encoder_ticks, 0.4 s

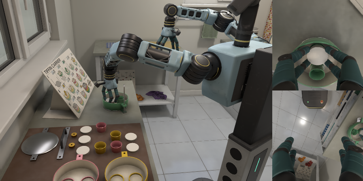R joints 118 0 -96 63 117 -98 -27, 471 46 302, 0 0 -100, 0 100 0, 112, tips 19 -66 131, 19 66 131, -19 66 131, -19 -66 131. L joints -61 129 29 81 -63 58 16, 510 405 46, 1 0 -100, 100 5 1, 33, tips 19 24 130, 19 -25 130, -19 -25 130, -19 25 130. Torso joints 707. Base. Camera -473 869 636, 75 -49 -44, -53 -84 2
3389,2053,956,2770,3385,938,1745,112,19,-66,131,19,66,131,-19,66,131,-19,-66,131,1358,3519,2382,2973,1334,2711,2225,33,19,24,130,19,-25,130,-19,-25,130,-19,25,130,707,0,0,2048

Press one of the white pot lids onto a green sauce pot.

3388,2046,956,2758,3385,935,1740,112,19,-66,131,19,66,131,-19,66,131,-19,-66,131,1347,3528,2374,2966,1344,2697,2220,18,18,0,121,21,12,112,-19,12,112,-19,-12,112,706,0,0,2048
